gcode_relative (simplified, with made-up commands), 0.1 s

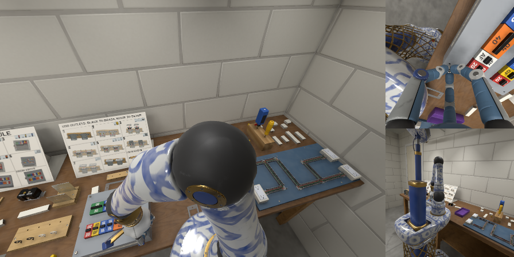R 216 267 977, 0 0 -100, 100 1 0, 4, tips 0 -11 146, 9 5 146, -8 4 146. Base. Camera 21 131 1624, 72 -18 -67, -25 -97 0

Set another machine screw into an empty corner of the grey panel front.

G91 G1 X-0.1 Y0.2 Z-2.3 A0.0 B0.0 C0.0 S0.0
